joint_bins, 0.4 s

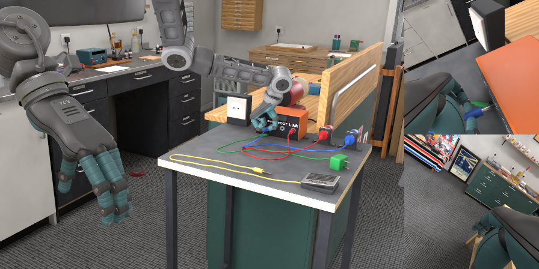R joints -6 89 -29 144 22 -57 76, 359 -288 248, 0 0 -100, 100 0 0, 96, tips 15 -12 123, 21 106 124, 4 106 125, -13 107 122. L joints -25 29 37 80 19 -93 156, 144 691 30, 23 23 -95, 96 12 26, 2, tips 18 -34 106, 19 -56 108, 7 -45 63, -10 -43 56. Torso joints 602. Base. Camera 760 -609 508, -54 78 -33, 82 58 1

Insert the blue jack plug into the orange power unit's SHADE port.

128 127 128 128 128 128 128 255 128 128 128 128 128 128 128 128 128 128 128 128 129 130 128 125 128 129 127 0 128 128 128 128 128 128 128 128 128 128 128 128 128 128 128 128
